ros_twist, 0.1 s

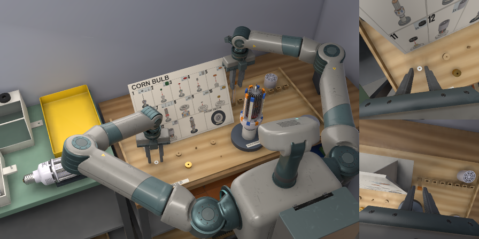R 688 -192 151, 0 1 -100, -1 -100 -1, 26. L 533 248 36, 0 0 -100, -27 -96 0, 37. Base. Camera -465 514 1468, 61 -23 -76, -38 -93 -2

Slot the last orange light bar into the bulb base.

right_twist: {linear: {x: 0.000, y: 0.000, z: 0.000}, angular: {x: 0.00, y: 0.00, z: 0.00}}
right_gripper: {position: 0.002}
left_twist: {linear: {x: 0.000, y: 0.000, z: 0.000}, angular: {x: 0.00, y: 0.00, z: 0.00}}
left_gripper: {position: 0.037}
cmd_vel: {linear: {x: 0.000, y: 0.000}, angular: {z: 0.00}}
